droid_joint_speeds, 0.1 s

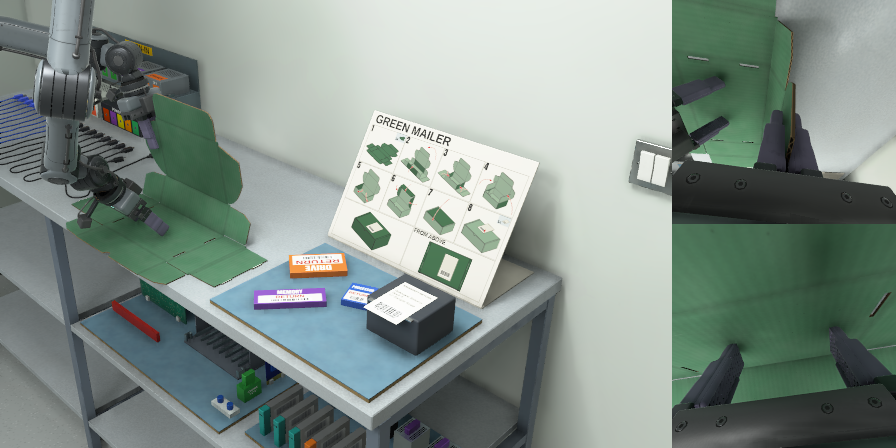R joints -19 12 -68 67 46 -15 29, 154 -51 871, 61 11 -78, -17 98 0, 94. L joints -28 9 -21 108 -20 -63 -39, 244 70 1004, 15 -27 -95, 98 18 10, 6. Torso joints 767. Base. Camera -453 -1580 1701, 53 71 -47, 80 -60 1

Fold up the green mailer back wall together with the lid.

[0.00, 0.01, 0.00, 0.01, 0.00, 0.00, 0.00, 0.00, -0.14, 0.21, -0.27, 0.08, 0.33, 0.13, 0.00, 1.00, -0.001, 0.000, 0.000, 0.00]
